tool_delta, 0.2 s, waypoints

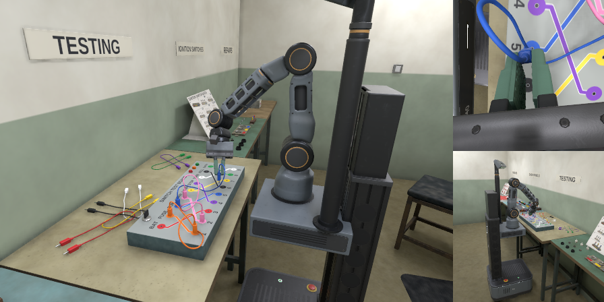R -19 401 895, -1 87 -50, -100 -1 -1, 11. Base. Camera 532, 1 34 94, 100 -2 0

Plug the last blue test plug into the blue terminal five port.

R505500491500500500489 B500500500
